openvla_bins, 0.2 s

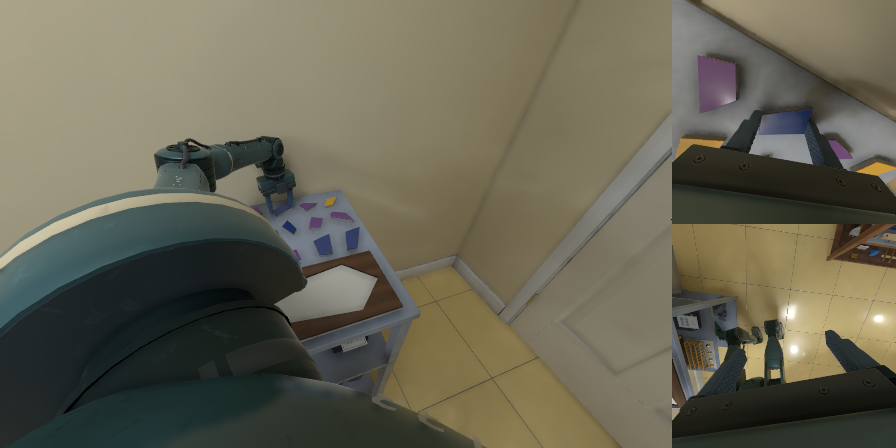R 393 231 46, 0 76 64, 62 51 -60, 110. L -189 -60 819, 0 76 64, 84 -35 41, 61. Base. Head 52 40. Camera 502, 0 -77 -64

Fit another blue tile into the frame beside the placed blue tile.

128 128 128 128 128 128 255 128 121 121 128 128 128 115 128 128 128 128 128
